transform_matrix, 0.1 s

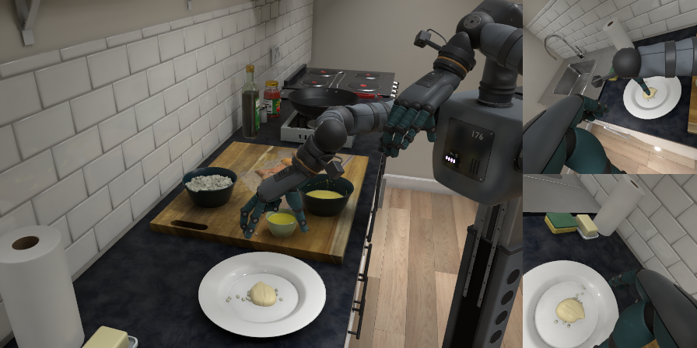R 599 -39 158, 1 -1 -100, 94 -34 1, 96, tips 15 -12 123, 24 106 124, 6 107 125, -9 40 66, -21 39 60. L 378 72 348, 0 0 -100, -100 0 0, 96, tips 15 12 123, 21 -106 124, 4 -106 125, -13 -107 122, -28 -104 102. Camera 982 644 655, -41 -80 -43, -89 46 -1
right matrix: 0.336 0.942 0.013 0.599 0.942 -0.335 -0.006 -0.039 -0.001 0.015 -1.000 0.158; gripper: 0.096; thumb: 0.015 -0.012 0.123; index: 0.024 0.106 0.124; middle: 0.006 0.107 0.125; ring: -0.009 0.040 0.066; little: -0.021 0.039 0.060
left matrix: 0.002 -1.000 -0.002 0.378 -1.000 -0.002 -0.001 0.072 0.001 0.002 -1.000 0.348; gripper: 0.096; thumb: 0.015 0.012 0.123; index: 0.021 -0.106 0.124; middle: 0.004 -0.106 0.125; ring: -0.013 -0.107 0.122; little: -0.028 -0.104 0.102

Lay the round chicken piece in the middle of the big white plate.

done
